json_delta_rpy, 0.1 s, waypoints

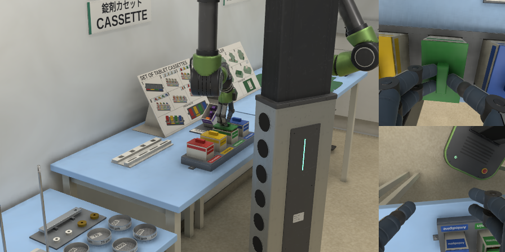R 222 -229 153, 0 1 -100, -49 87 1, 68, tips 0 -43 145, 12 42 147, -12 42 147. L 348 -19 113, -2 4 -100, 47 -88 -5, 9, tips 0 14 145, 12 -13 146, -12 -12 146. Base. Camera -1414 1069 860, 83 -43 -35, -46 -89 0

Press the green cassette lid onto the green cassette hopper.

{"right": {"position": {"x": -0.3, "y": 0.2, "z": 0.1}, "rotation": {"roll": -0.7, "pitch": 0.2, "yaw": 0.2}, "grip": 0.53, "thumb": {"thumb_x": 0.0, "thumb_y": 0.1, "thumb_z": 0.0}, "index": {"index_x": 0.0, "index_y": 1.3, "index_z": 0.0}, "middle": {"middle_x": 0.0, "middle_y": 1.3, "middle_z": 0.0}}, "left": {"position": {"x": -0.6, "y": 0.0, "z": -18.2}, "rotation": {"roll": -0.2, "pitch": 0.1, "yaw": 0.2}, "grip": 0.00, "thumb": {"thumb_x": 0.0, "thumb_y": -9.1, "thumb_z": -4.1}, "index": {"index_x": 0.0, "index_y": 6.0, "index_z": -2.5}, "middle": {"middle_x": 0.0, "middle_y": 7.0, "middle_z": -2.9}}, "base": {"forward": 0.3, "left": 0.5, "turn_left": 0.0}}
